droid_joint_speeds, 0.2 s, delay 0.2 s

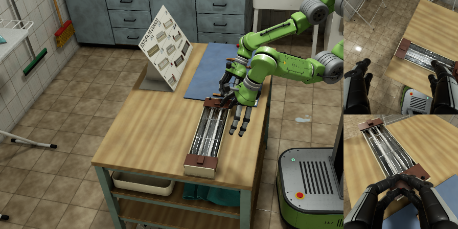R joints -19 -36 89 27 43 -53 59, 522 42 100, 44 51 -74, 76 -65 0, 0, tips 18 -7 147, 18 5 147, -18 6 147, -18 -6 147. L joints 30 -26 81 67 49 -120 116, 504 400 274, 43 8 -90, 21 -98 1, 126, tips 18 74 147, 18 -74 147, -18 -74 147, -18 74 147. Torso joints 781. Base. Camera 527 1486 1246, 13 -75 -65, -99 -9 -10

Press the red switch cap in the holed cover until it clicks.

[0.01, 0.00, -0.08, 0.14, 0.00, -0.07, 0.04, 1.00, 0.000, 0.000, 0.000, 0.000, 0.000, 0.000, 0.000, 0.000, 0.000, 0.000, 0.000, 0.000, 0.00, -0.04, 0.12, -0.09, 0.00, 0.00, 0.00, 0.00, 0.000, 0.000, 0.000, 0.000, 0.000, 0.000, 0.000, 0.000, 0.000, 0.000, 0.000, 0.000, -0.015, 0.000, 0.000, 0.00]
